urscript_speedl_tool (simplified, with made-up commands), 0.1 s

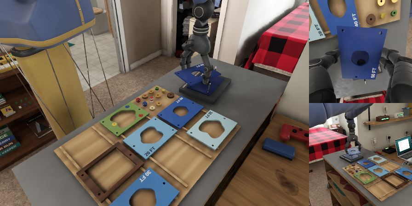R 167 458 773, -1 100 2, -50 -2 87, 113, tips 0 -68 177, 15 68 178, -15 68 178. Camera 1438, -2 63 78, 100 4 0

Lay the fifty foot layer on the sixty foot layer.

speedl(in_tool([-0.196, -0.011, 0.012, -0.01, 0.01, -1.10]), a=5)
rq_move(90)
set_thumb([0.000, 0.000, 0.000])
set_index([0.000, 0.000, 0.000])
set_middle([0.000, 0.000, 0.000])
